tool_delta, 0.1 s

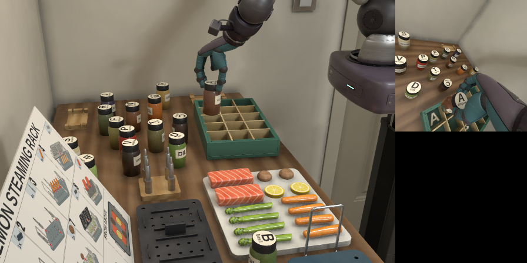R 37 357 1046, -1 100 0, -70 0 71, 34, tips 15 21 124, 24 69 125, 7 71 125, -10 42 56, -22 42 51. Base. Camera 1408, 0 43 90, 100 -1 0

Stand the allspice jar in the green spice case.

R500470498501500500485t502516496i499491498m500492498r500500501l500500500
